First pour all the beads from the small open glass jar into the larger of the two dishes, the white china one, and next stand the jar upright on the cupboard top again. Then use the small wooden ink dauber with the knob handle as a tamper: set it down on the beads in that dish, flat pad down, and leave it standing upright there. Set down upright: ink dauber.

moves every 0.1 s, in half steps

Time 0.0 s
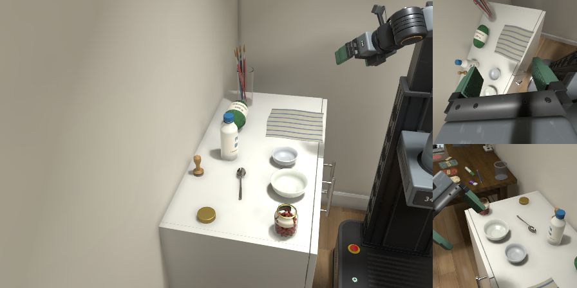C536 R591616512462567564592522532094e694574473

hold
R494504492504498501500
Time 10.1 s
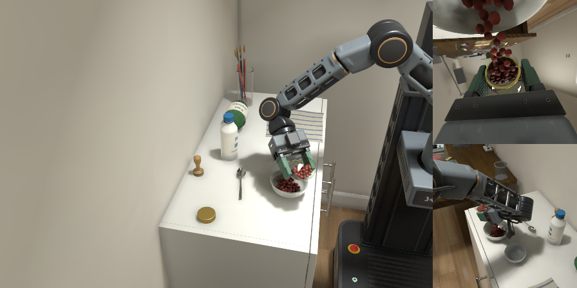C536 R548670452526548416595500530058e602595484

R494478506481506494500
R496478507479506493500
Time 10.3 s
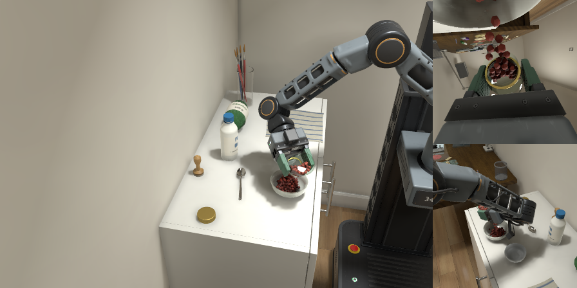C536 R547667453525542413596500528058e601596485

R495480509481508494500
R495478509480508496500
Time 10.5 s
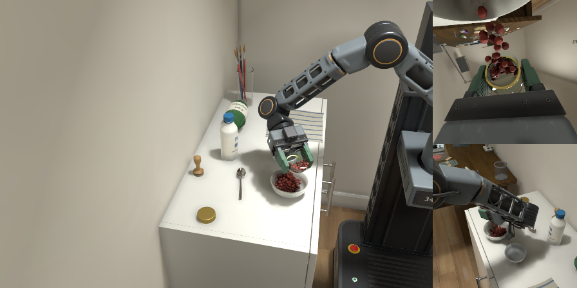C536 R547665454523534409597500525058e601597487

R494476511478508495500
R494476511478508495500
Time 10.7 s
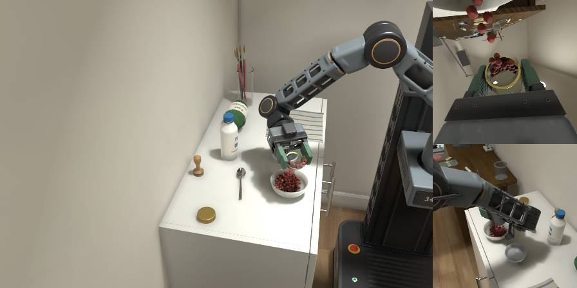C536 R546663455521526406598500522058e601597488

R494476513478508495500
R496480511482506496500
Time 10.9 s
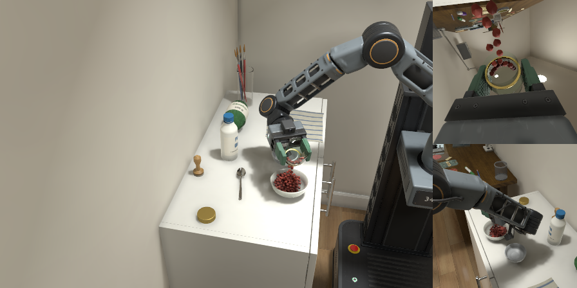C536 R546660456518518403598500519058e600598489

R498486508489504496500
R499494504494502498500
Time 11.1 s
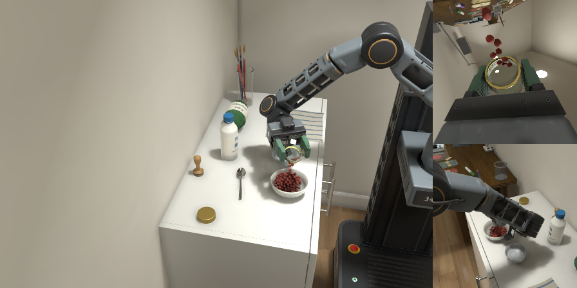C536 R545658457517513402599500517058e600598490

hold
hold
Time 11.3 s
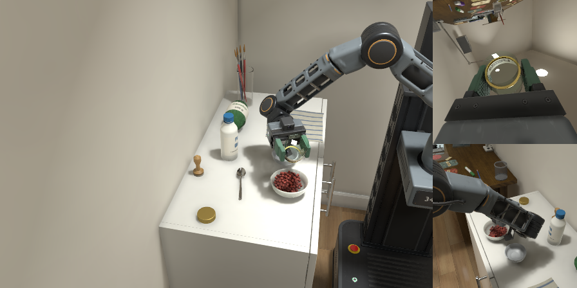C536 R545658458517512402599500517058e600599490

hold
hold
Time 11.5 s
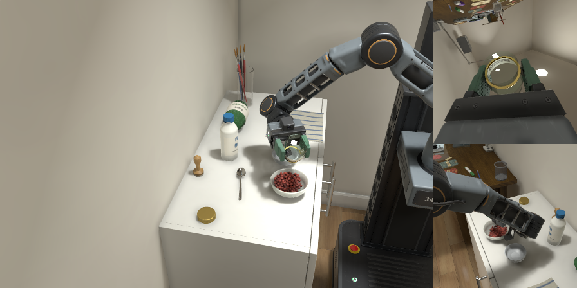C536 R545658457517512402599500517058e600599490

R500498500508498502500
R501496498516494503500
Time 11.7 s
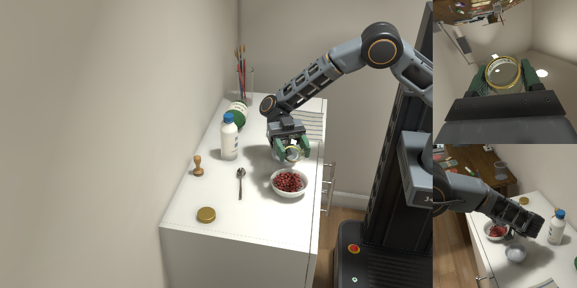C536 R545658458517515403598500518058e600598490

R501496496525490506500
R501500496531488508500
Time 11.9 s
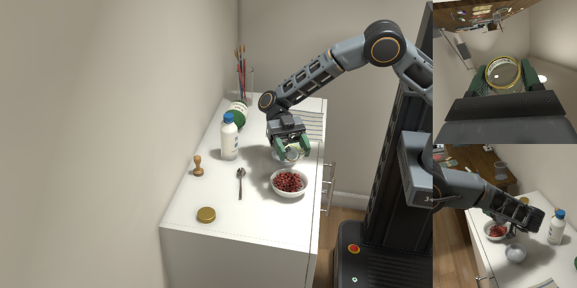C536 R545658457520524405598500521058e602596489

R501500496533488509500
R500502494533488509500
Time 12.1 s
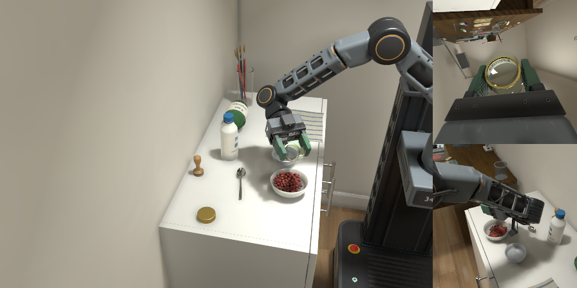C536 R545658457524537410597500526058e603594487

R499502489532488510500
R497504489532486510500
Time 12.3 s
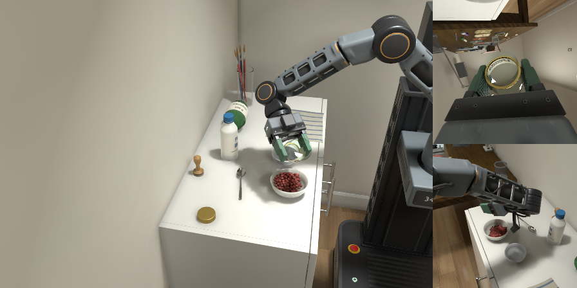C536 R545658456526548417595500530058e604592485

R497504489532486512500
R498508487532488512500
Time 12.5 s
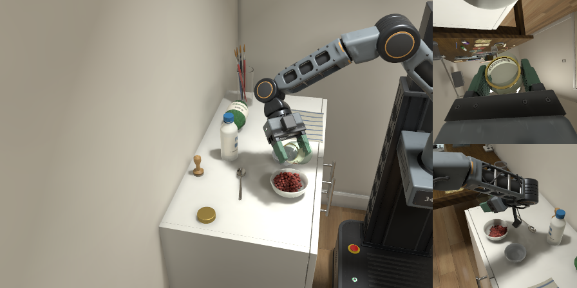C536 R545659454528560425594500535058e605591482

R497508484532488512500
R497508484531486514500
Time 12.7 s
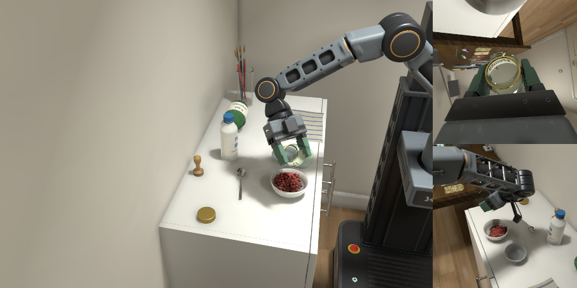C536 R545660453529570434592500540058e606590480

R495508484531486516500
R495510484531488516500
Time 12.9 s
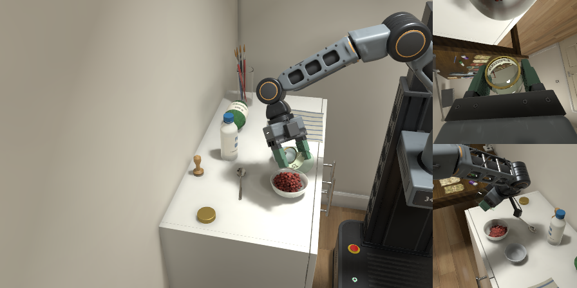C536 R544661451528579445590500545058e608588477

R495510484531488516500
R496510486530488518500
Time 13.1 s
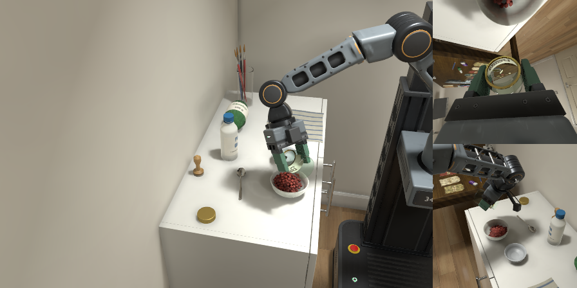C536 R543662449526584453588500547058e609587474

R494510486527488519500
R495510484527486519500
